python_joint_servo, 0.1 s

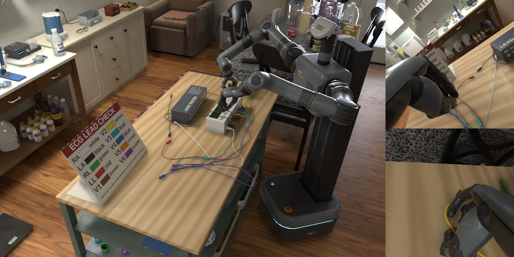R joints 85 105 -118 95 -87 78 -5, 364 -543 3, 26 -13 -96, -95 -21 -23, 11, tips 17 27 107, 26 66 109, 6 44 74, -13 40 67. L joints 85 81 -66 116 85 -51 31, 614 140 292, 16 -11 -98, -84 51 -19, 0, tips 16 -41 122, 24 -52 125, 6 -51 125, -13 -51 121. Torso joints 572. Base. Camera 1094 1442 1129, -20 -80 -57, -97 24 0
right.servo_j([1.483, 1.829, -2.051, 1.656, -1.525, 1.367, -0.085])
right.gripper.move(0.011)
right.move_thumb(0.017, 0.027, 0.107)
right.move_index(0.026, 0.066, 0.109)
right.move_middle(0.006, 0.044, 0.074)
right.move_ring(-0.013, 0.040, 0.067)
left.servo_j([1.476, 1.419, -1.145, 2.033, 1.482, -0.889, 0.537])
left.gripper.move(0.000)
left.move_thumb(0.016, -0.041, 0.122)
left.move_index(0.024, -0.052, 0.125)
left.move_middle(0.006, -0.051, 0.125)
left.move_ring(-0.013, -0.051, 0.121)
torso.move(0.572)
base.move(0.000, 0.000, 0.000)

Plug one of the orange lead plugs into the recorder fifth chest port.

right.servo_j([1.563, 1.775, -2.172, 1.519, -1.474, 1.327, -0.183])
right.gripper.move(0.012)
right.move_index(0.026, 0.067, 0.110)
left.servo_j([1.478, 1.414, -1.145, 2.028, 1.483, -0.892, 0.537])
left.move_thumb(0.016, -0.043, 0.122)
left.move_index(0.024, -0.051, 0.125)
left.move_middle(0.006, -0.050, 0.125)
